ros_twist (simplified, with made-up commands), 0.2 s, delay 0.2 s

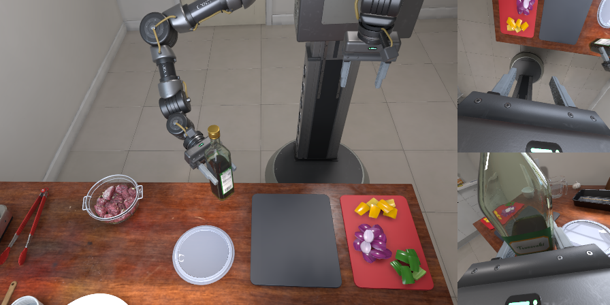R 532 -404 160, 69 68 -26, 70 -71 0, 61. L 455 -54 427, -1 0 -100, -9 -100 0, 69. Camera 1135 -289 963, -65 -10 -76, -6 100 -8

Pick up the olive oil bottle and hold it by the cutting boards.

right_twist: {linear: {x: -0.016, y: 0.217, z: -0.003}, angular: {x: -0.01, y: 0.01, z: -0.16}}
right_gripper: {position: 0.051}
left_twist: {linear: {x: 0.040, y: -0.013, z: -0.039}, angular: {x: 0.00, y: 0.00, z: -0.05}}
left_gripper: {position: 0.065}
